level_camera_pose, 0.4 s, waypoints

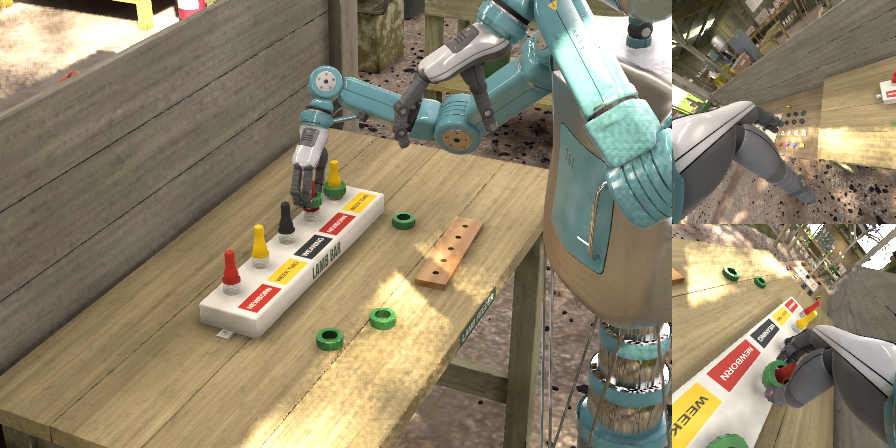R -72 991 1906, 0 100 0, -43 0 -90, 40, tips 15 20 124, 24 74 125, 6 75 125. L 126 557 1248, 0 100 0, 97 0 24, 96, tips 15 12 123, 21 -106 124, 4 -106 125. Base. Camera 1087, -1 48 87, 100 2 0
R482748726500600500457500410040t500500500i500500500m500500500 L532639562500600500597500524096t500500500i500500500m500500500 B500500500

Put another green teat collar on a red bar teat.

R482752726499600500457500410025t501511498i499494499m500494498
